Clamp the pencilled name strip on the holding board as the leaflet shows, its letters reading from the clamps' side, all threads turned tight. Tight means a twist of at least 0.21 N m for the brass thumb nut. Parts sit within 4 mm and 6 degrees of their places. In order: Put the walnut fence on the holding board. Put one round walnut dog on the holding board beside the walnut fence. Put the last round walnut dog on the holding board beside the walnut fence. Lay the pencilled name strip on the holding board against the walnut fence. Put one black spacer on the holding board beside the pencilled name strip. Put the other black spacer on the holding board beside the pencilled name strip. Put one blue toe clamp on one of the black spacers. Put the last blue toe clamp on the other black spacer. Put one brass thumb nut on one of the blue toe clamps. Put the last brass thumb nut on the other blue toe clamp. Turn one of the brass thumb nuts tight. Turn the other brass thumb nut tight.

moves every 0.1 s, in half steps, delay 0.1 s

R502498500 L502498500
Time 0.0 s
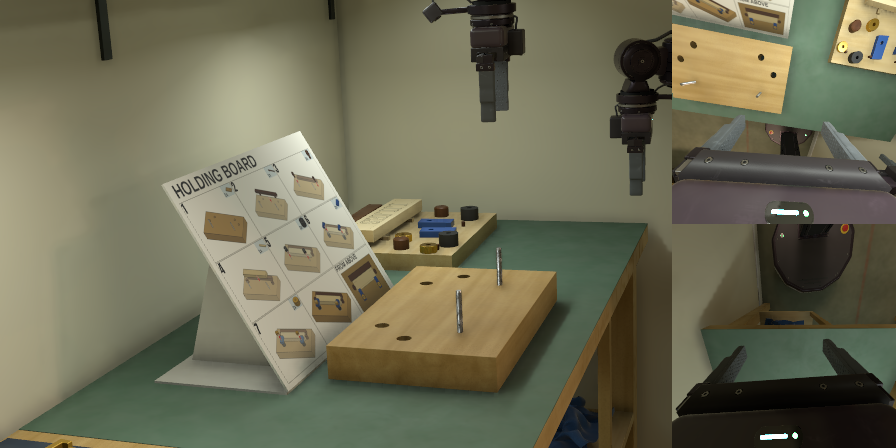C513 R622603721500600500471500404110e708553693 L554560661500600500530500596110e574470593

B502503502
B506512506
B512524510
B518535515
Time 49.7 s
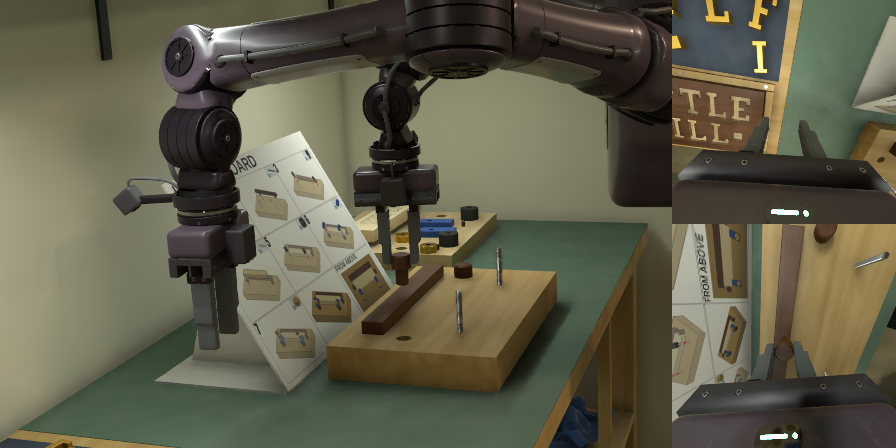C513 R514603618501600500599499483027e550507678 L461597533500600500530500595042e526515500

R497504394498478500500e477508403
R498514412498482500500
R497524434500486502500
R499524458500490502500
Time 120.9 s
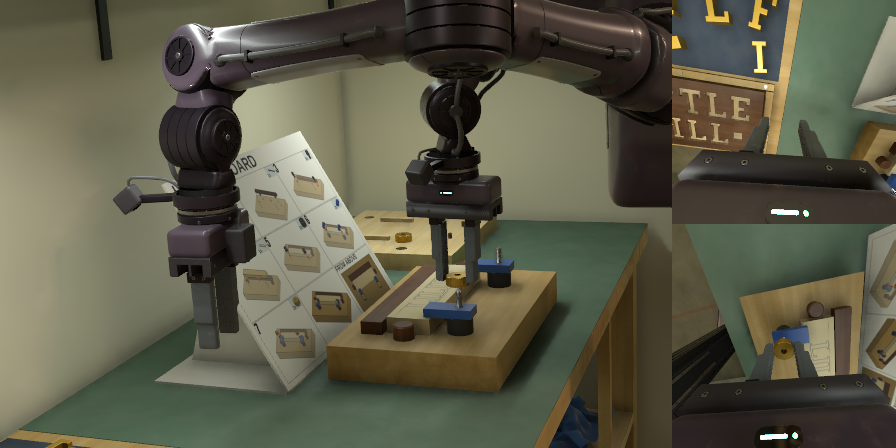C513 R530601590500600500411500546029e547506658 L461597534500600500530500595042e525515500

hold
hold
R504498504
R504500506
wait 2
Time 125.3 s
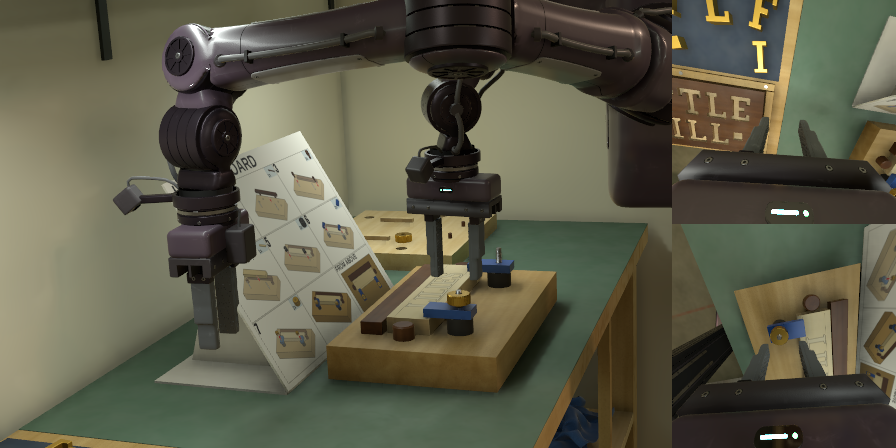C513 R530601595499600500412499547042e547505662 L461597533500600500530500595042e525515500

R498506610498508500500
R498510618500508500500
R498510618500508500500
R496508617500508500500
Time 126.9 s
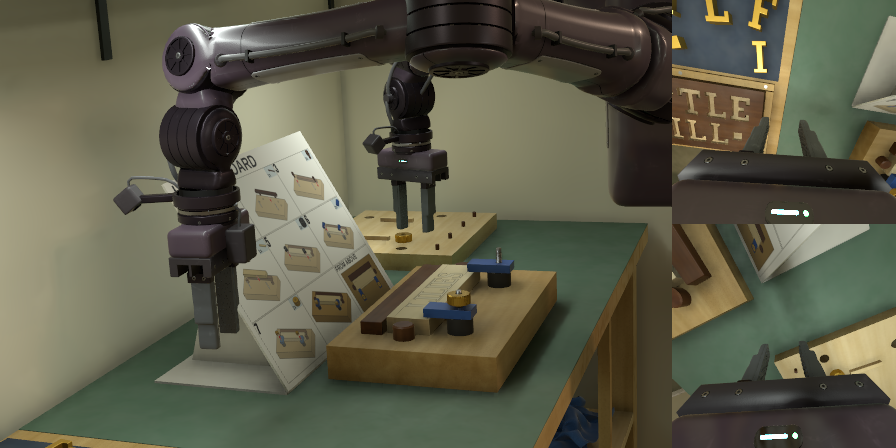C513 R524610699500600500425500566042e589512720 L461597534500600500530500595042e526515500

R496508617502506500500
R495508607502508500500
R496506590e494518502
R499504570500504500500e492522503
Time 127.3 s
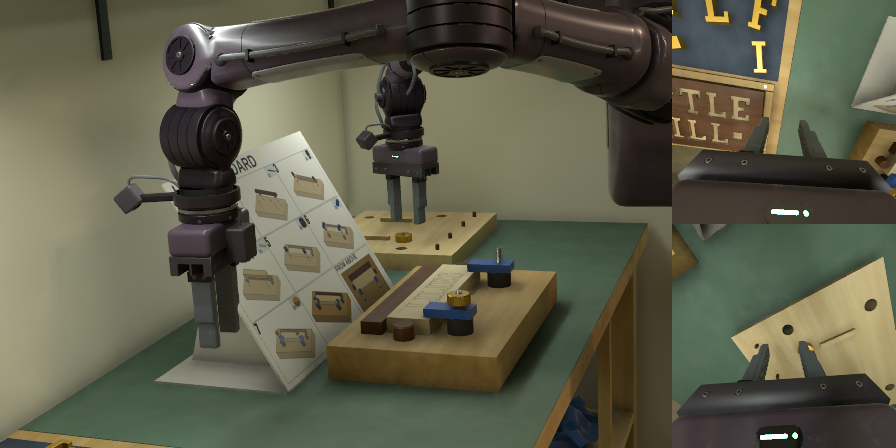C513 R523612723500600500429500570042e593516722 L461597534500600500530500595042e526515500

R501504548500504500500e490510499
R502502528e490502497
R499498512
hold
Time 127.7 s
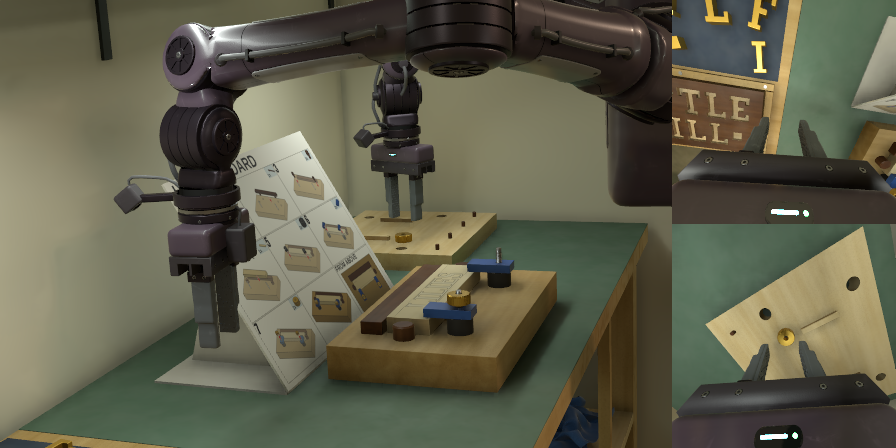C513 R522613733500600499430501571042e592518723 L461597534500600500530500595042e526515500

R502498498
hold
R502506498
R496524498502502502500
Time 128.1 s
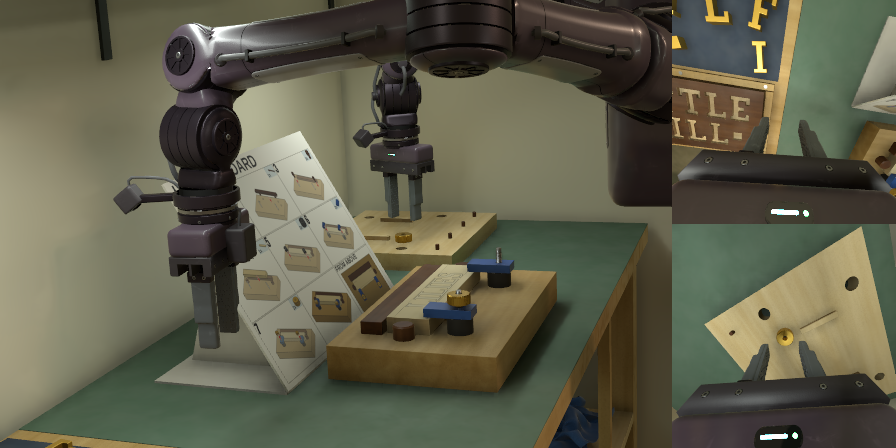C513 R522613733500600500430500571042e592518723 L461597534500600500530500595042e526515500

R494538496e480524497
R498538496500500500500e484528499
R500528500500500500460e488522499
R502512500500500500460
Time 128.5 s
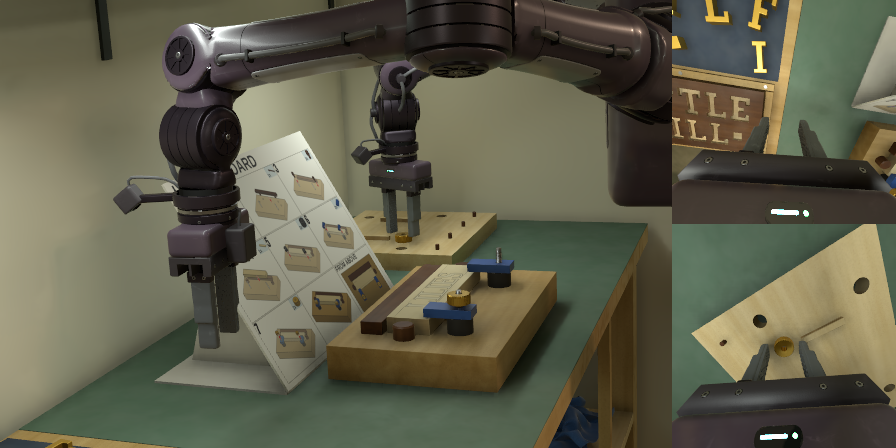C513 R521621733500600500430500572042e590522723 L461597534500600500530500595042e526515500

R502502498500500500460
hold
hold
R504502498500498500467
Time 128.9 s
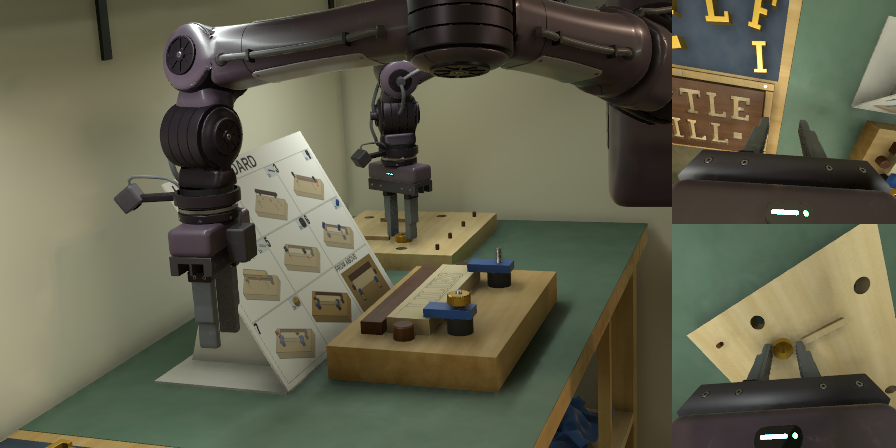C513 R520621733499600501431499572029e590524723 L461597534500600500530500595042e526515500

R506502498
hold
R506500498
R504496498
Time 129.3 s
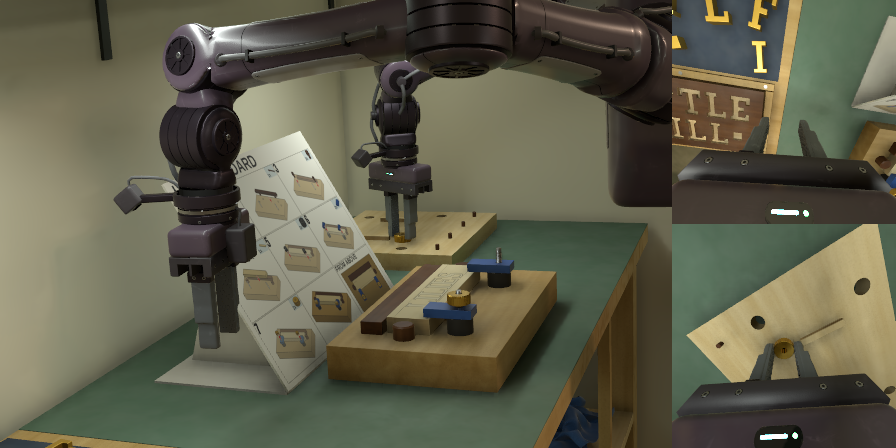C513 R521621733499600501430499571029e590523723 L461597534500600500530500595042e526515500

R504490500
R502482500
R505478492500496500500
R510482475500486500500
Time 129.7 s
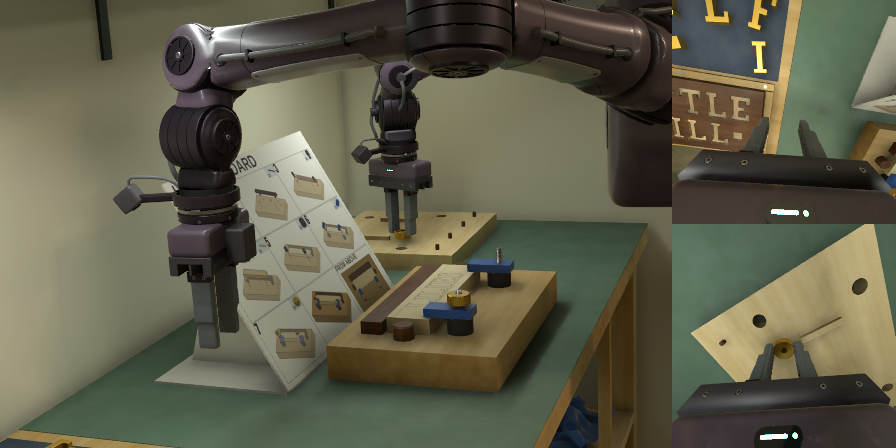C513 R521619732499600501430499571029e591523723 L461597534500600500530500595042e526515500

R517484453500472500500 L508498503
R525482428500458498500 L523500514500504500500
R530478410500446498500 L542500531500508500500
R535476397500438500500 L565502548500512500500
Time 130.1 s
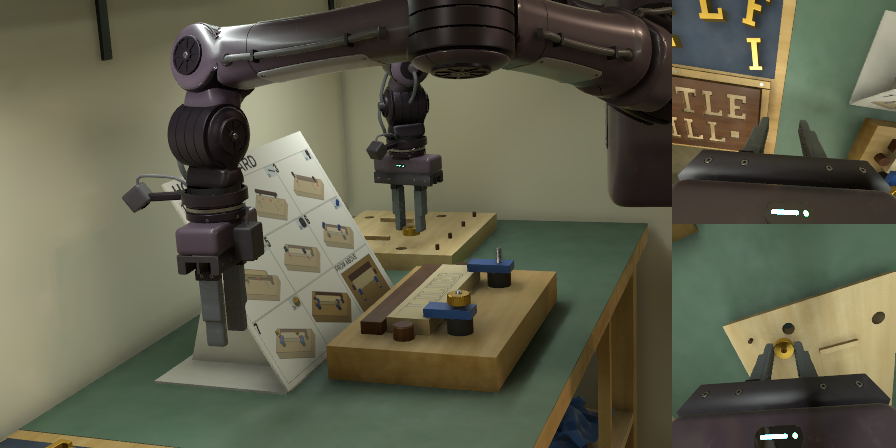C513 R525615720500600501414500551029e594521724 L464597536500600500532500595042e526515499

R535474393498436500500 L580502561500514500500
R537474395498436498500e496480494 L587502570502516500500e506488498
R535476395500436498500 L589504572502518500500e502478506
R535476393500436500500 L591504572500518500500e495484512
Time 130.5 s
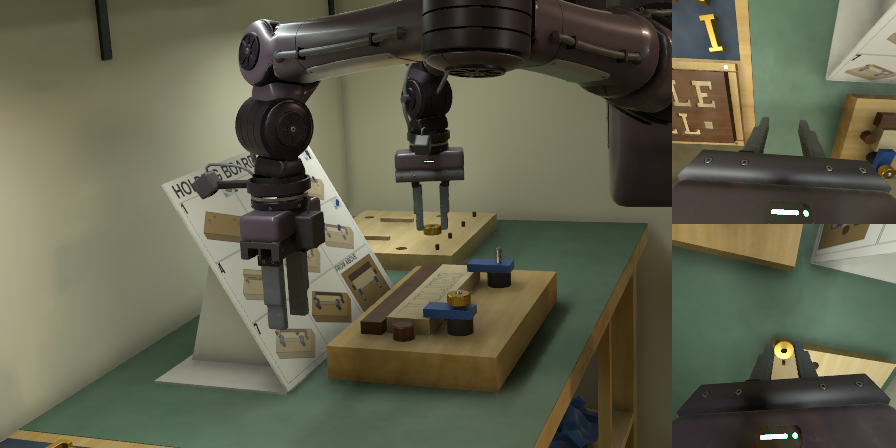C513 R533610697500600501400500504029e597518724 L481598550500600500543500590042e529515496

R535476393498436500500 L593504572500516500500e489490517
R535476395498436498500 L591504572502516498500e482490525
R533476393500436498500 L591504572502518498500e476488534
R535476393500436500500 L591504572500518500500e471484544
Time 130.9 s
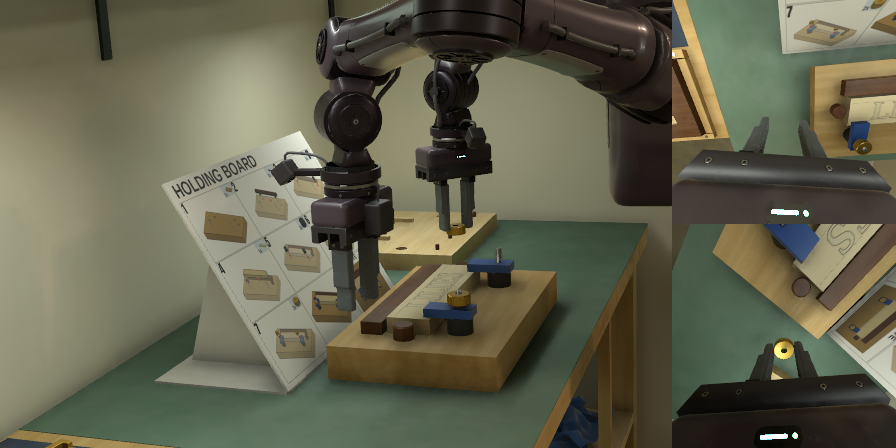C513 R540605674500600501410500456029e593513722 L501599566500600500554500584042e527512499

R535478395498438500500 L591504570500518500500e468484554
R531480404498442498500 L589504570502516498500e468484562
R528484414500448498500 L581504567502514498500
R523492428500456500500 L568506555500514500500
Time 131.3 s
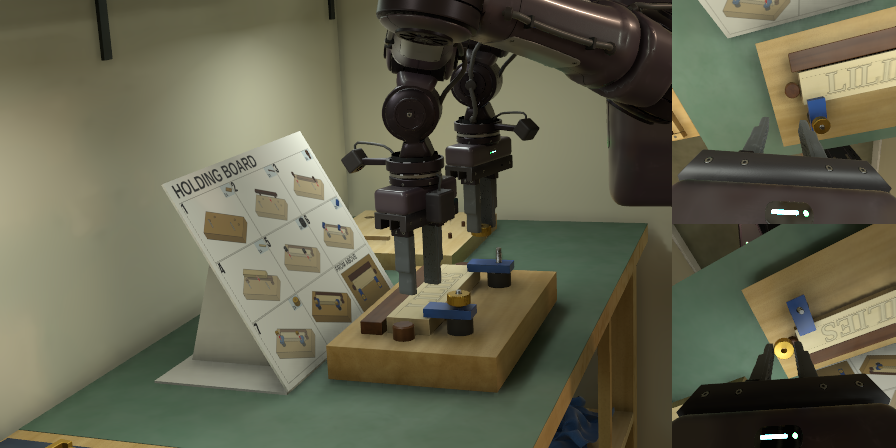C513 R547600652500600501439500421029e581506714 L520600582500600500565500576042e521508510

R518502445498466500500 L553508542500510500500
R513508463498478500500 L536510528502506498500
R509508479500488500500 L521510517502504498500
R505502490 L511506507
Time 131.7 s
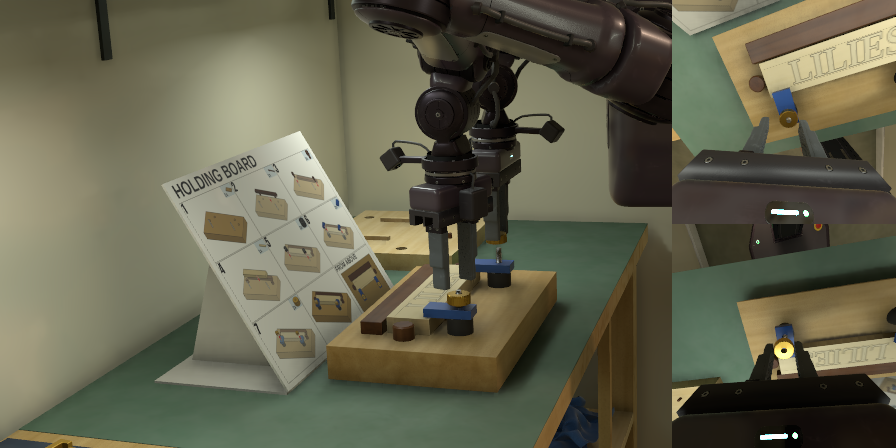C513 R550601641500600500459500409029e572504706 L530602590500600500570500572042e516507522

L504500502
hold
hold
hold
hold
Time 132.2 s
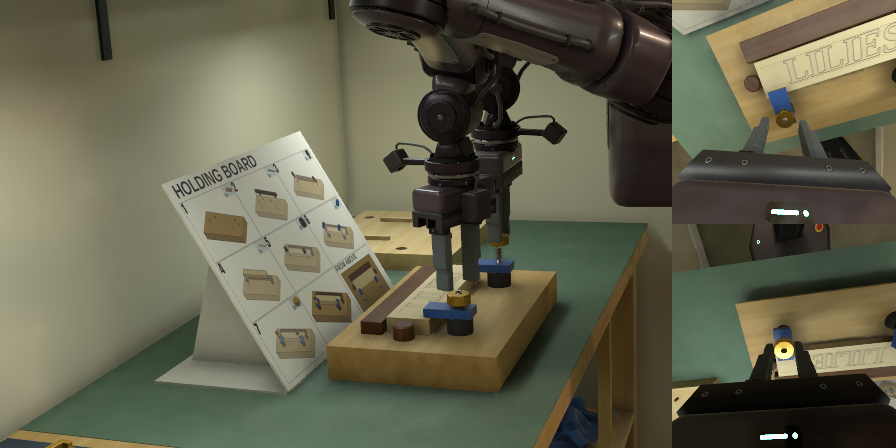C513 R551601640500600501460500408029e571504705 L531603590500600500570500571042e515507523

R500500500 L500498498
hold
hold
R502498498
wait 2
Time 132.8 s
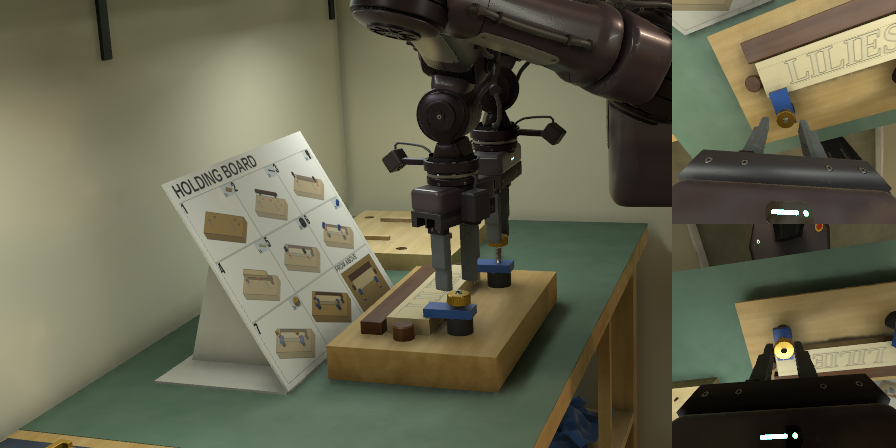C513 R550601640500600501460500408029e570504705 L530603590500600500570500572042e515507523

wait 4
R502502502 L504510502
R504504504 L504520504
R502506504498500500500 L502522504
R502506502 L502518504
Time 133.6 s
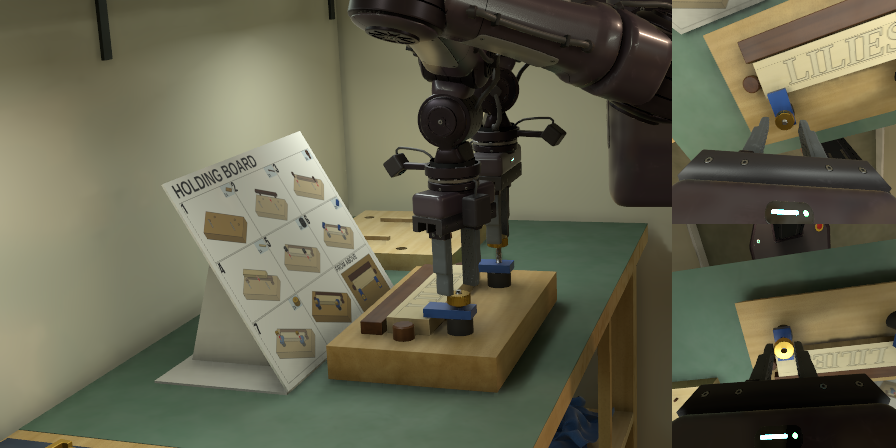C513 R551602641500600501460500408029e571504705 L531605591500600500570500571042e515508524

R502508500 L502510502
R504512498 Le500496506
R504520498
R506526498
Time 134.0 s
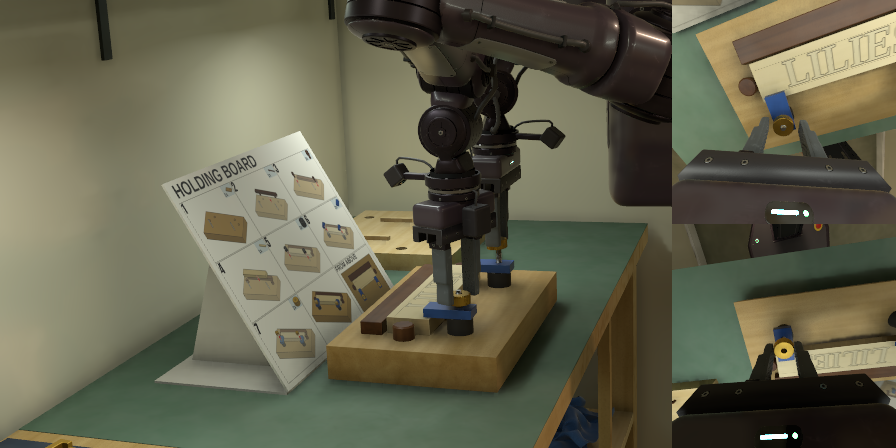C513 R550603641499600500459500409029e571505706 L531608591500600500570500571042e514509526

R502522500
R502514502
L502500500500500502460
R500506502 L502500500500500502460
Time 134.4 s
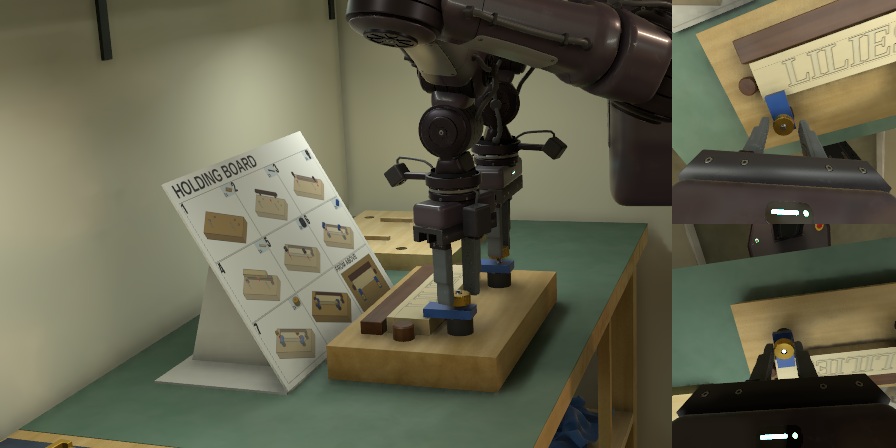C513 R551607641500600500460500408029e569507706 L531608591500600500570500571042e514509526

L502498500500500500460
hold
L500500502500500500469
L502500502
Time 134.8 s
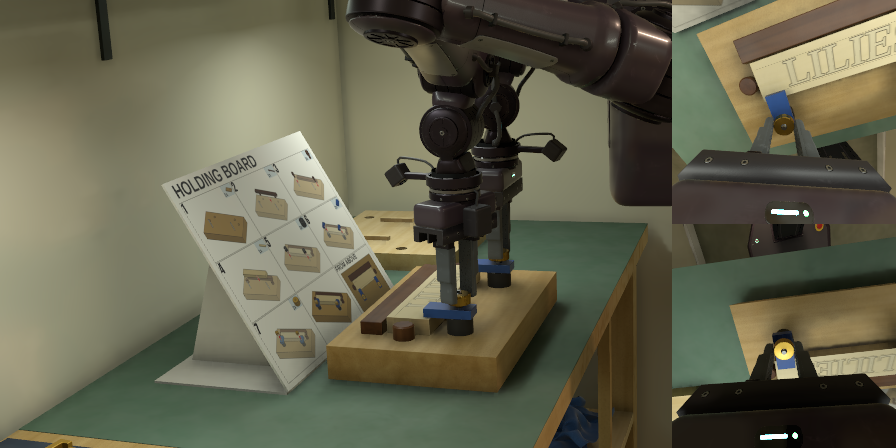C513 R551608641500600500460500408029e569508706 L531608591500600500570500571029e514509526

hold
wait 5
R500502502500548500500 L502500502500548500500
R500502502500598500500e496510502 L502502502500596500500e504490506
R500502502500614500500 L502502502500614500500
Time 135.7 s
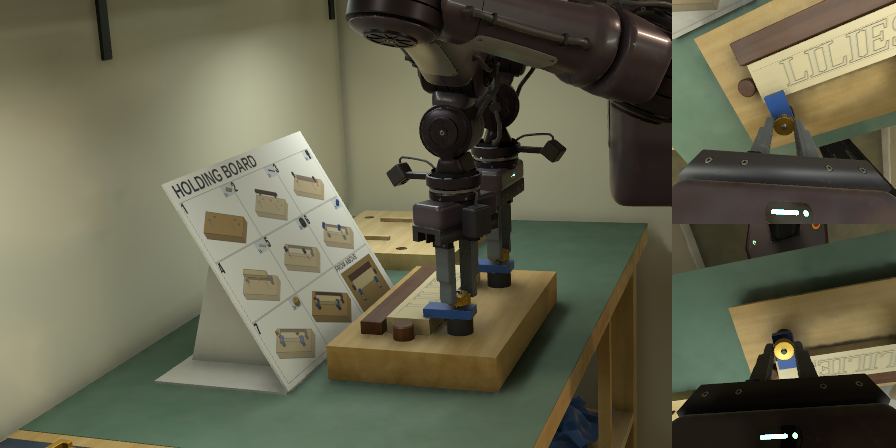C513 R551608641500600500447500415029e569508706 L531608591500600500580500561029e514509526

R502502504500616500500 L502502502500614500500
R502502504500616500500 L502502502500614500500e505486508
R502502504502616500500 L502502502500616500500
R504502504500616500500e498502496 L502502502500616500500
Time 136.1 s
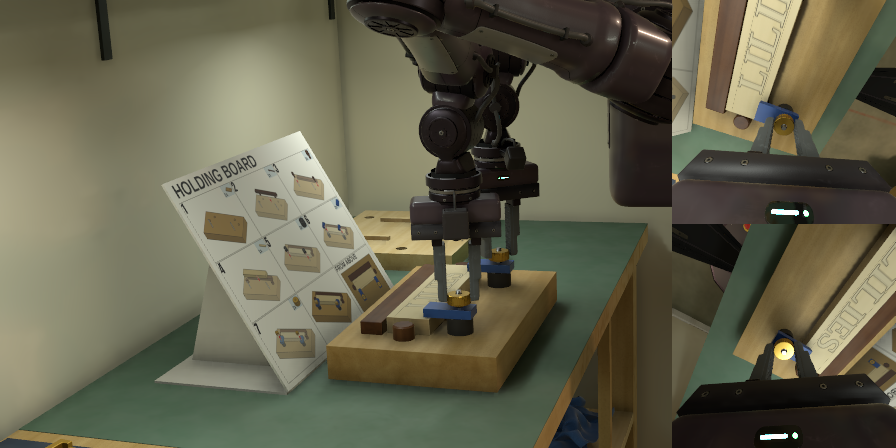C513 R551608641500600499401500485029e569511707 L531608591500600500598500480029e515506527

R504502504500616500500e499486492 L502502502500614500500
R504502504500616500500 L502502502500614500500
R506502504500618498500e498508502 L502502502500614500500e507484510
R506502502500616498500 L502502502500614500500
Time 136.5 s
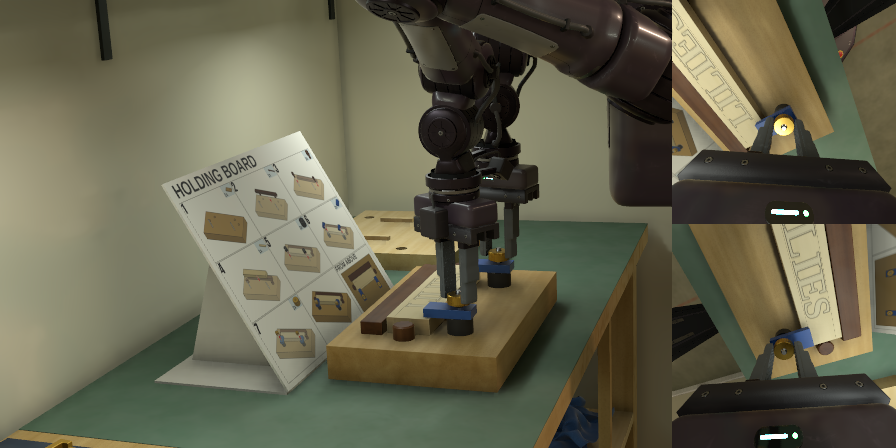C513 R550608641499600500425500566029e568511707 L531608591500600500547500412029e516503528

R506502502500616498500e498498496 L502502502500616500500
R506502502500616498500e500488494 L502502502500616500500
R506502500500616500500 L502502502502614500500
R506502500500616500500 L502502502502614500500e509480509
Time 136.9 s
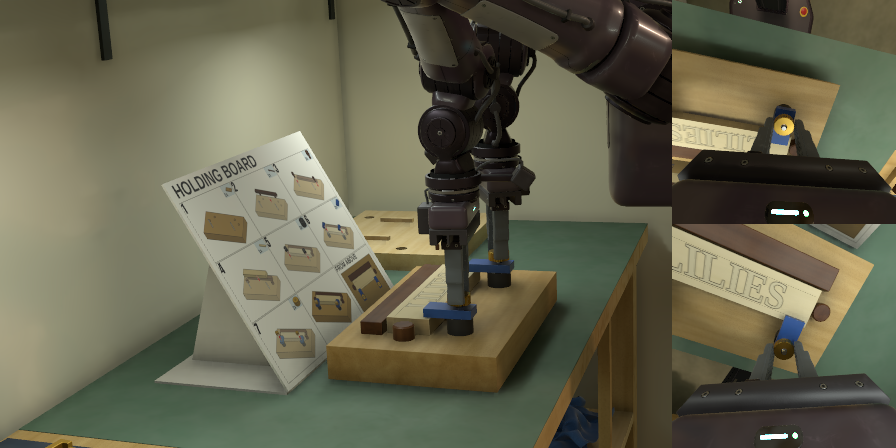C513 R550608641499600500503500600029e568510707 L531608591500600500463500407029e517499530

R506502500498616498500e498512500 L502502502500616500500
R506502500498616498500e500492496 L502502502500616500500e498502502
R506502498498616498500e500492494 L502502502502614500500
R504502498500616500500 L502502502502614500500
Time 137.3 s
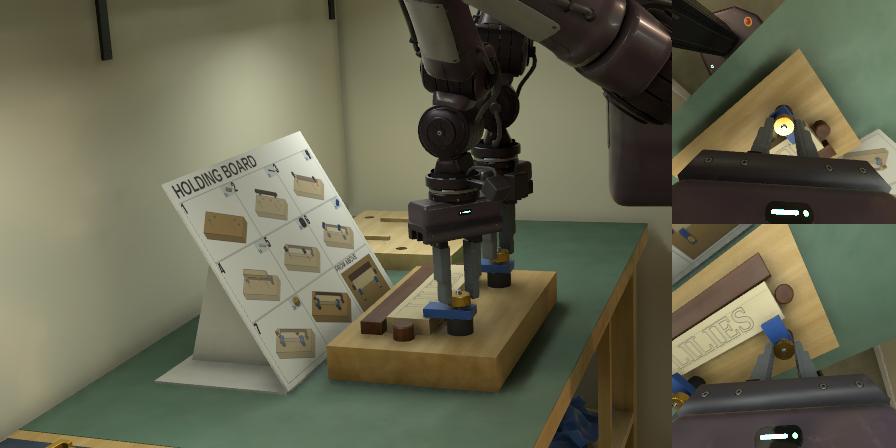C513 R550608641499600500579501561029e568511707 L531608591500600499405500468029e518496531

R504502498500616500500 L502502502500616500500
R504502498498616500500e498510502 L502502502500616500500e494512496
R504502498498616500500e502488496 L502502502502614500500
R502502498498616500500e502488496 L502502502502614500500
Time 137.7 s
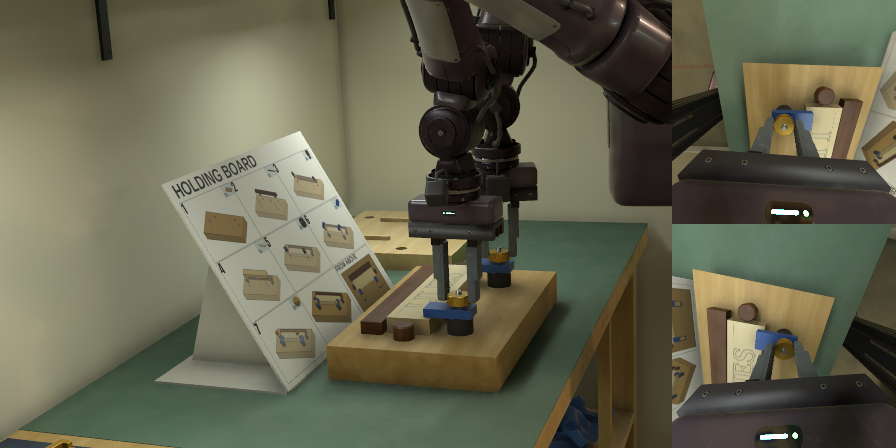C513 R551608641499600500598501478029e568512707 L531608591500600499414500552029e519496532

R502502498498616500500 L502502502500616500500
R502502498498616500500 L502502502500616500500
R500502498498608500510e498516504 L502502502500606500510
R500502500498568500500 L502500502500566500509
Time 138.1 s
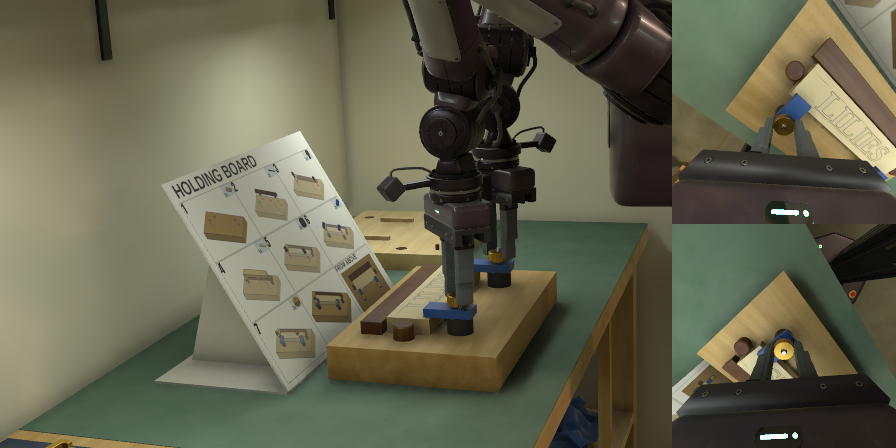C513 R551608641500600500546501411029e568512707 L531608591500600500484500599029e520493533

R500502500498524500500 L502500502500524500500
R500502500500506500500
hold
hold
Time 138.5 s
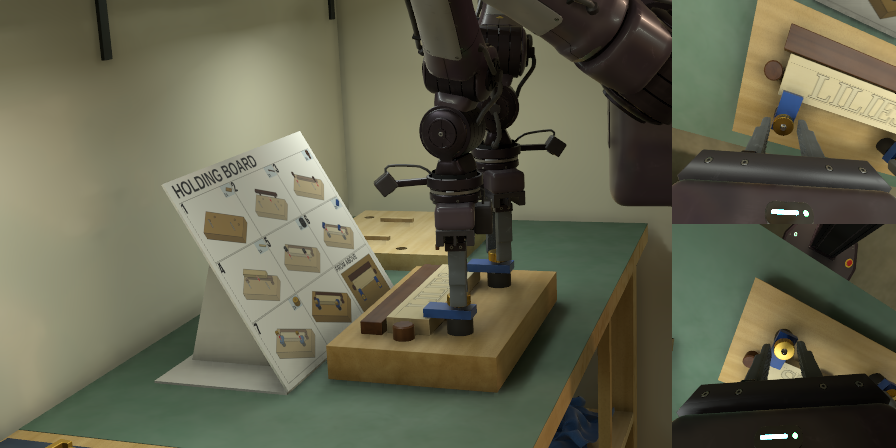C513 R551608641500600500517500402039e568513707 L531608591500600500514500599038e520492534

R504498498500492500500 L502500498500492500500
R504498498500450500500 L502500500500452500500
R504498500500406500500e502492498 L502498500500408500500
R502500500500388500500 L502498498500388500500
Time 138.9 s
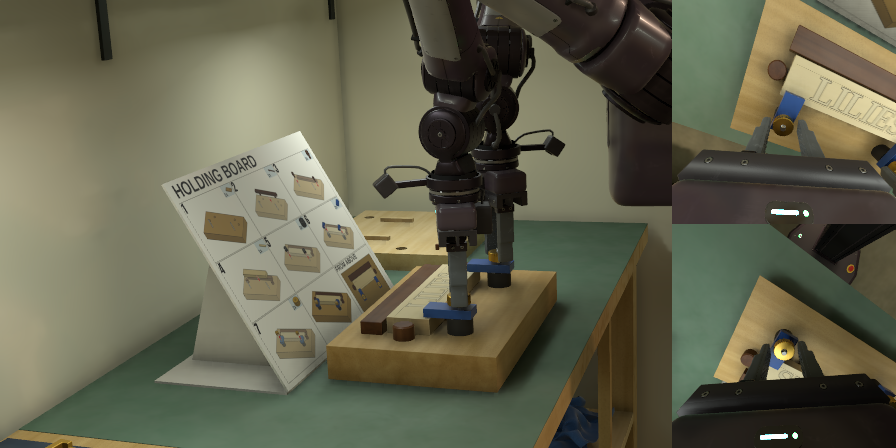C513 R551608641500600500533500406039e568513707 L531608591500600500498500600038e520493533

R502500500500386500500e502484496 L502500498500384500500e491518491
R502498500500386500500 L502500500500384500500
R502498498500384500500 L502500500500384500500
R502500500500384500500e502484494 L502498500500384502500e493516492
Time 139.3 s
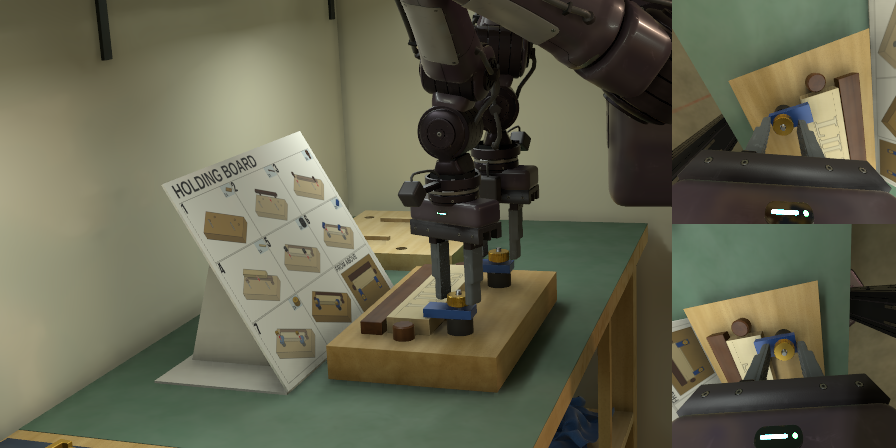C513 R551608641500600500593500463039e568510706 L531608591500600500423500563038e518497531

R502498500500386500500 L502498500500386502500
R502498500500386500500 L502498500500386500500
R502498500500384500500e502484494 L502500498500384500500e492516495
R502500498500384500500 L502500500500384500500
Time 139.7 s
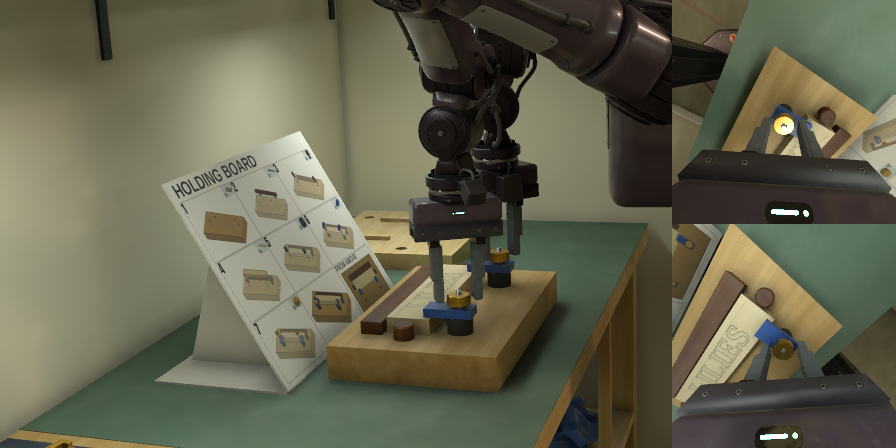C513 R551608641500600500587500548039e568507705 L531608591500600500402500481038e516501529

R502500498500384502500 L504500500500386500500
R502498500500386500500e504484494 L502500500500386500500e496514496
R502498500500386500500 L502498498500384502500
R502498500500384500500e501484492 L502498500500384502500
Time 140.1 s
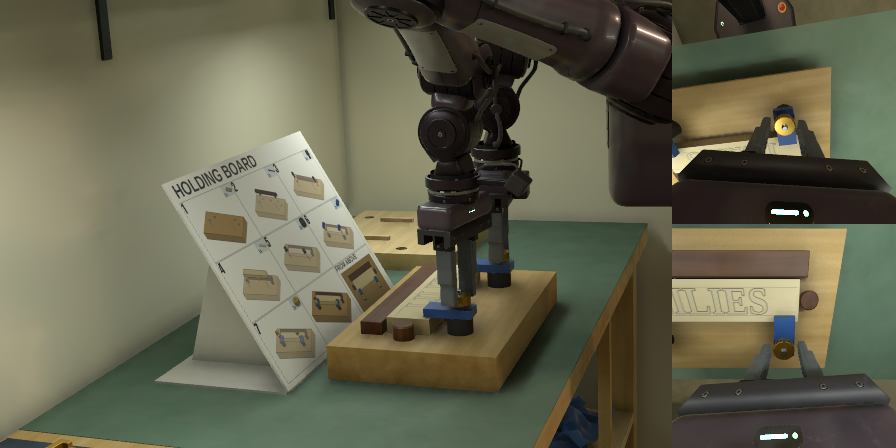C513 R551608641500600500518500598039e569503703 L531608591501600500452500412038e515504527

R504500500500384500500 L504500500500386500500
R502500500500386500500e503482490 L502500500500386500500e494514498
R502498500500386500500 L502498500500384500500
R502498500500384500500 L502498500500384500500
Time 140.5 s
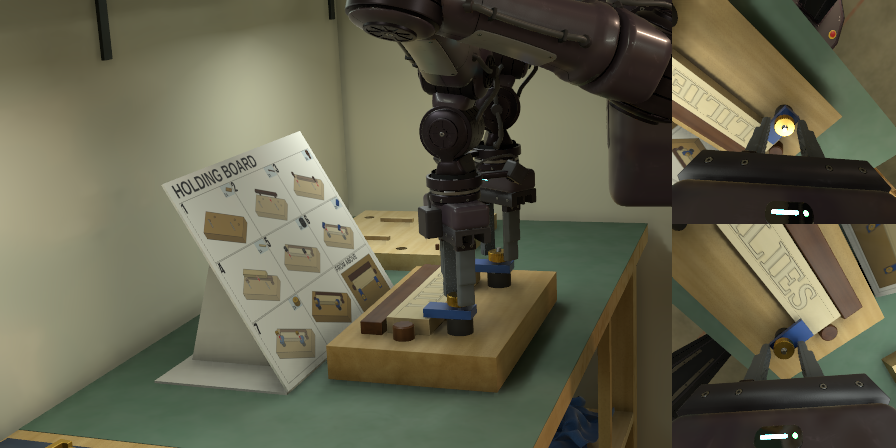C513 R551608641500600500436500577039e569499701 L531608591500600500537500407038e514508526

R502500498500384500500e501482490 L502498500500386500500e496512498
R502500500500384500500 L502500500500384500500
R502498500500384500500 L502500500500384500500
R502498500500386500500e503482488 L502498500500386500500e496512498
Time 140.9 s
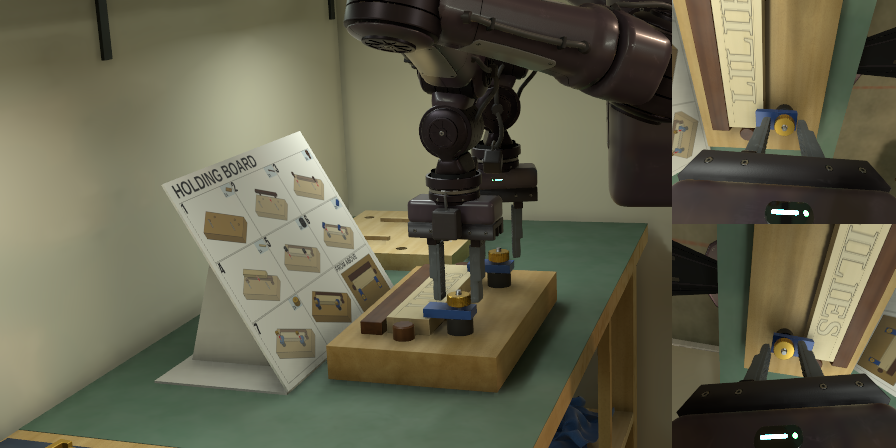C513 R551608641500600500400500499039e570496698 L531608591500600500596500470038e513511525

R502498500500386500462 L502498500500386500462
R502498500500384500500 L502498500500384500500e498510498
R502500500500392500500 L502500500500392500500e500498502
R502500500500434500500 L502500500500434500500
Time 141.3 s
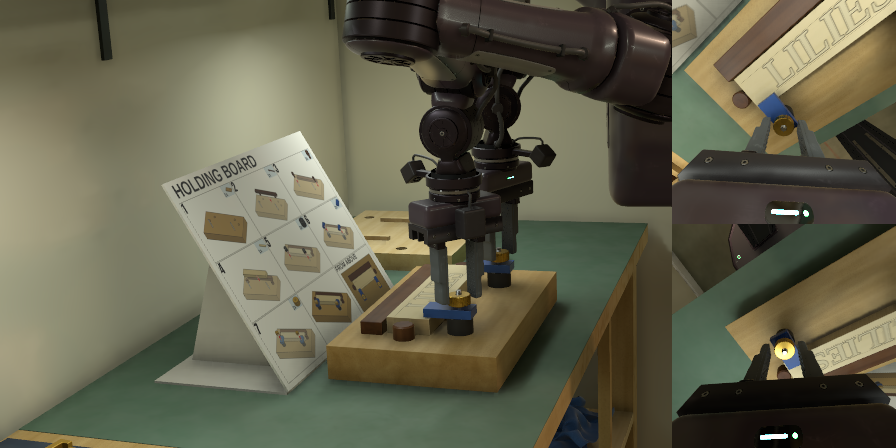C513 R551608641500600500437500422039e571492696 L531608591500600500584500555038e513514525

R504498500500478500500 L502498500500478500500
L502498500500496500500
hold
hold
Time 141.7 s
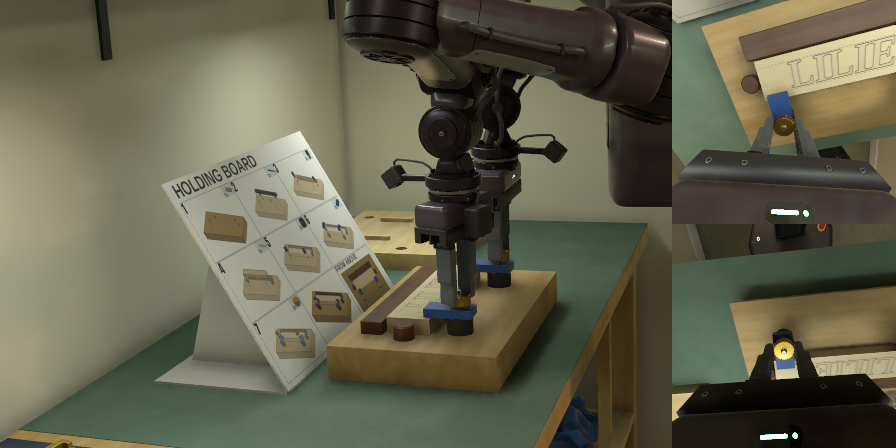C513 R551608641499600500463500407029e571490695 L530608591500600500564500577029e513513525

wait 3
L504498502
hold
hold
R504500500500548500500 L504498502500548500500
R504500500500596500500e495514508 L504498502500598500500e502486504
R504500500500614500500 L504498502500614500500
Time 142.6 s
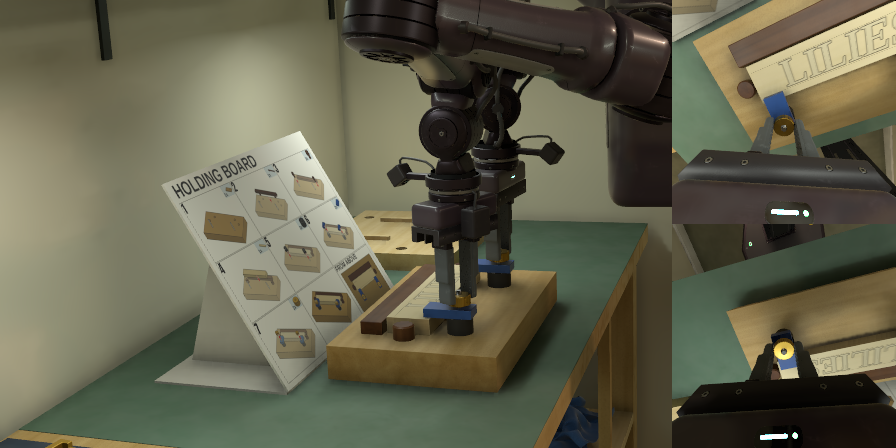C513 R551608641499600500441500419029e571491695 L530608591500600500581500558029e513513525

R504500500500616500500 L504498500500616500500
R504500500498616500500e497520514 L504498500500616500500e504486504
R504500500498614500500 L504498500500616500500
R504500500500614500500 L502498500500616500500e504484506
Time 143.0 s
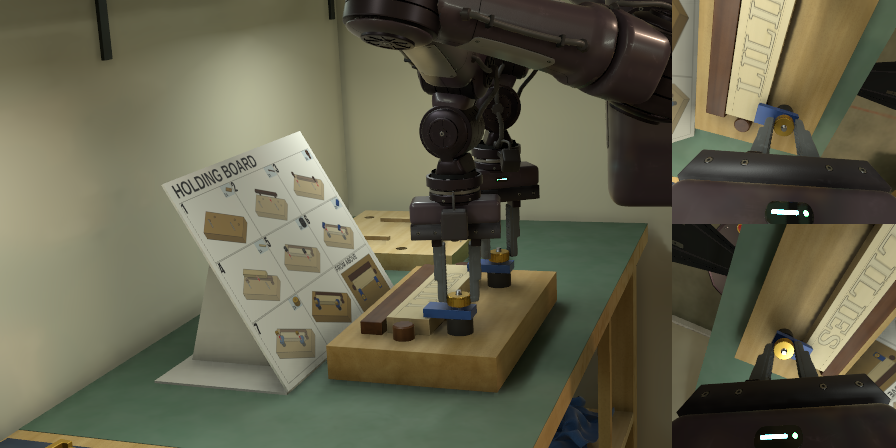C513 R551608641499600500400499493029e570495698 L531608591500600500597500474029e514509526

R504500500500614500500 L502498500500614500500
R504500500498616500500e501516512 L502498500500614500500
R504500500498616500500 L502498502500616500500
R504500500500614500500 L502498502500616500500e505482510
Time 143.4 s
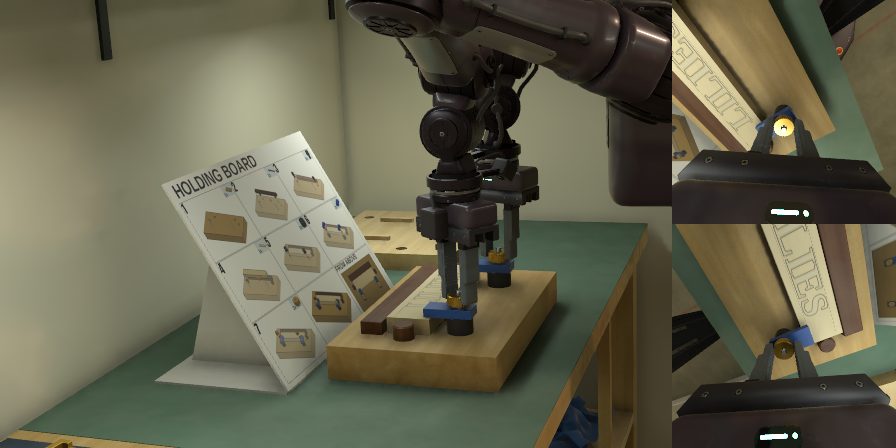C513 R551608641499600500431500572029e569498700 L531608591500600500542500409029e515506527

R502500500500614498500 L502498502500616500500
R502500500498614500500 L500498502500616500500
R502500500500614500500e499516510 L500498502500614500500e507484508
R502500500500614500500 L500498504500614502500
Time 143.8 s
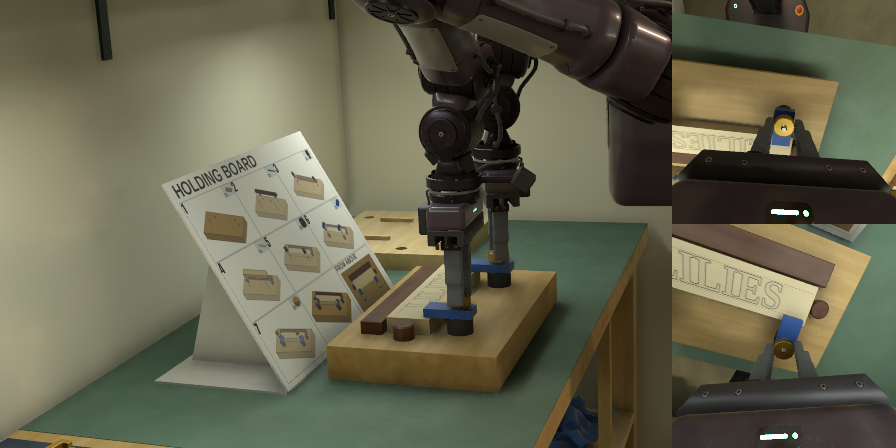C513 R551608641500600500510500599029e569503703 L531608591501600500457500410029e515503528

R502500500500614500500 L502498504502616502500
R502500500498614500500e501516508 L502498504502616500500e507482508
R502500500498614500500 L502498504500616500500
R502500500500614500500 L502498504500616500500
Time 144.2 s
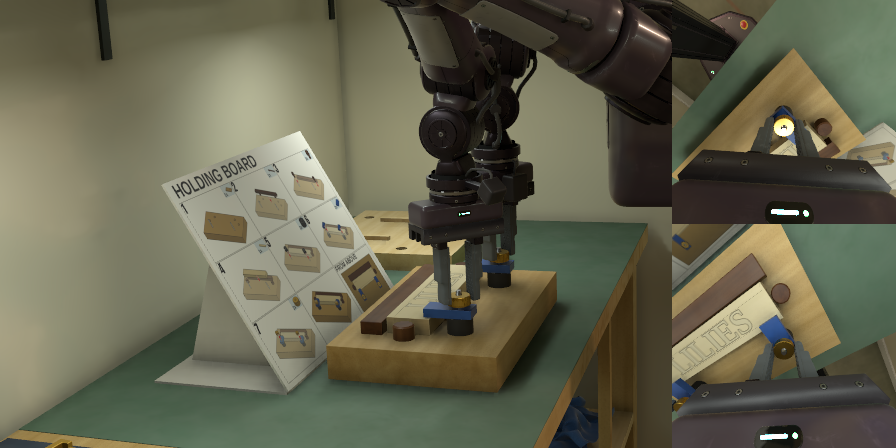C513 R551608641500600500583500556029e568506704 L531608591500600499403500476029e517499530

R502500502500614500500e498514506 L502498504502614500500e509484507
R504500502500614500500 L504498504502614500500
R504500500500614500500 L504498504500616500500e498502500
R504500502500614500500 L504498504500616498500
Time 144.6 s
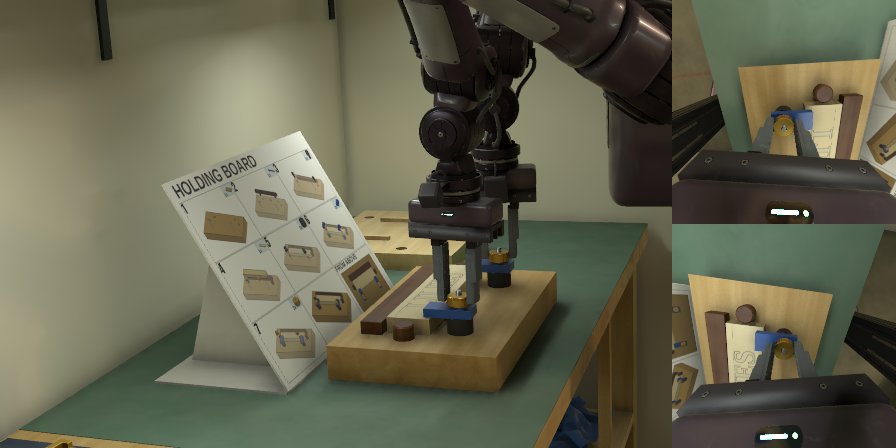C513 R551608641500600500596500473029e568509706 L530608591499600500419500559029e519495532

R504500502500614500500e500512504 L504498504500616498500
R504500502500614500500 L504498504500616500500
R504500502500606500510 L504498504500608500510
R504500500500566500509 L504498504500566500509
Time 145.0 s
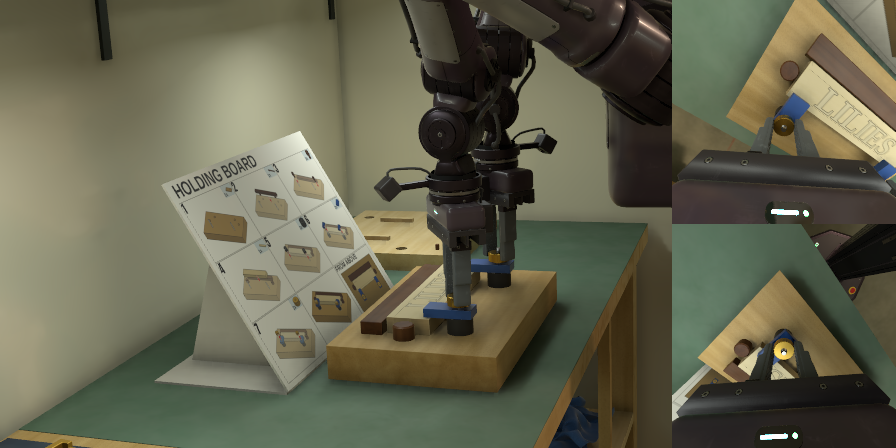C513 R551608641500600500542500409029e568512707 L530608591499600500494500600029e519495532

L504498502500522500500
hold
R504500500500500500500 L504498502
L504498500500500500500
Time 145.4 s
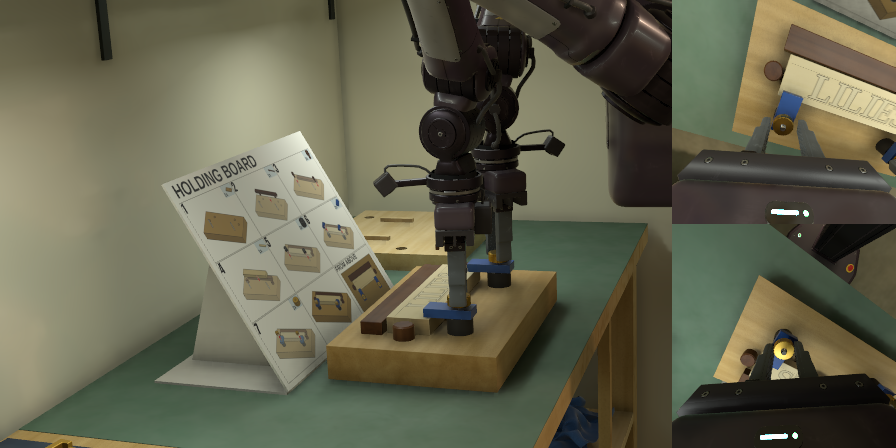C513 R551608641500600500524500403029e568514707 L531608591500600500514500599038e520494533

hold
hold
L502500500
hold
